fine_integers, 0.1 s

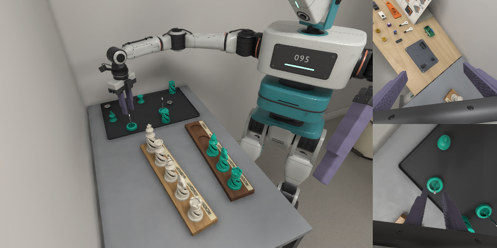R 435 -629 914, 0 0 -100, -100 -10 0, 33. L 701 186 1220, 55 -14 -82, 38 -83 40, 128. Camera 1008 80 1506, -65 -44 -62, -55 84 -1
43467,-62900,91428,-23262,21062,31,3301,70110,18624,122037,26522,7090,7475,12800

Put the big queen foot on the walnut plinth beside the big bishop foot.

43468,-62940,88741,-23264,21072,42,3301,70118,18620,122024,26520,7093,7470,12800
